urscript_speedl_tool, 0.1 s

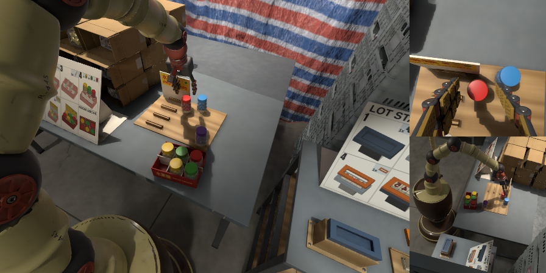R -63 496 706, 9 94 33, 97 0 -26, 64. Base. Camera 632, 3 76 65, 100 -4 0

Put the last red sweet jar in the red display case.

speedl(in_tool([-0.033, -0.004, 0.061, 0.00, 0.00, 0.00]), a=5)
rq_move(132)
set_base([0.000, 0.000, 0.00])
